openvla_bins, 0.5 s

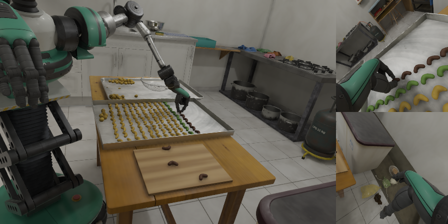R -249 -45 389, -13 90 41, 76 36 -54, 96, tips 15 -12 123, 21 106 124, 4 106 125, -13 107 122, -28 104 102. L 66 -12 1177, -13 90 42, -92 4 -38, 0, tips 16 -36 125, 16 -57 126, 7 -44 68, -10 -41 60, -21 -40 55. Base. Camera 490, 13 -90 -41

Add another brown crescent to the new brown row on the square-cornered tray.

128 128 128 128 128 128 255 128 128 128 128 128 128 128 128 128 128 128 128 128 128 128 129 129 129 128 128 128 13 128 133 129 127 123 129 128 128 128 128 128 128 128 128 128 128 128 128
